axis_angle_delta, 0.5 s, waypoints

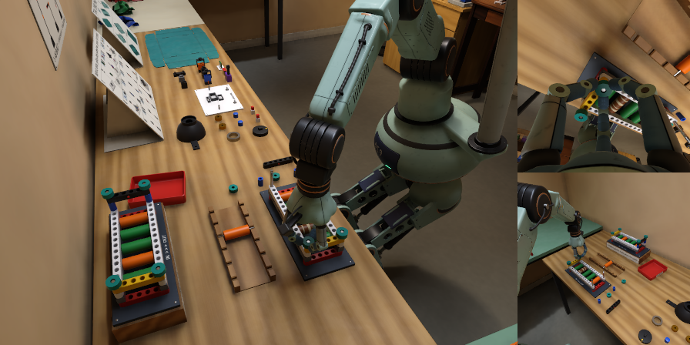R 437 370 78, 0 0 -100, 14 -99 0, 19, tips 0 -18 146, 15 8 146, -16 8 146. Base. Camera 647 838 683, -17 -75 -64, -97 25 -3

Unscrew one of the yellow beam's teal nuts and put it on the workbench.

position: 0.0 0.0 0.1; rotation: 0.00 0.00 1.00 66.0; gripper: 0.4; thumb: 0.0 1.7 -0.8; index: -1.9 -1.1 -1.2; middle: 2.0 -1.1 -1.2
base: 0.0 0.0 0.0
